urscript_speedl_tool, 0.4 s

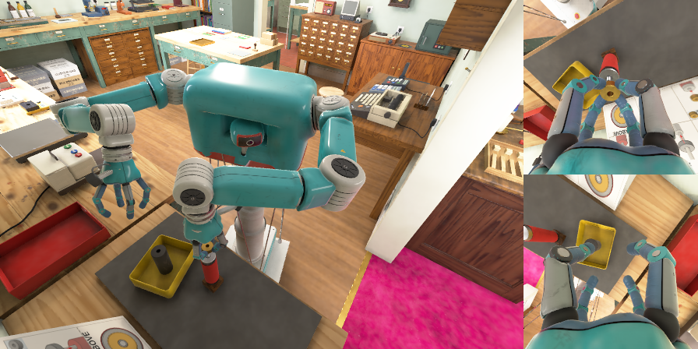R -315 476 390, -2 92 -39, -67 28 69, 62, tips 0 -38 123, 37 0 123, 0 38 124, -38 0 123. L -106 518 316, 0 100 2, 97 1 -25, 22, tips 0 17 123, 18 0 123, 0 -18 123, -17 0 123. Base. Camera 1595, 3 67 74, 100 -5 0

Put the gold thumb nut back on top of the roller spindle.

speedl(in_tool([0.000, 0.000, 0.000, 0.00, 0.00, 0.00]), a=5) # right
rq_move(129) # right
set_thumb([0.000, 0.000, 0.000]) # right
set_index([0.000, 0.000, 0.000]) # right
set_middle([0.000, 0.000, 0.000]) # right
set_ring([0.000, 0.000, 0.000]) # right
speedl(in_tool([0.003, -0.008, 0.029, 0.00, 0.00, -0.01]), a=5) # left
rq_move(242) # left
set_thumb([0.000, 0.008, 0.005]) # left
set_index([0.013, 0.000, 0.007]) # left
set_middle([0.000, -0.013, 0.009]) # left
set_ring([-0.013, 0.000, 0.009]) # left
set_base([0.000, 0.000, 0.000])
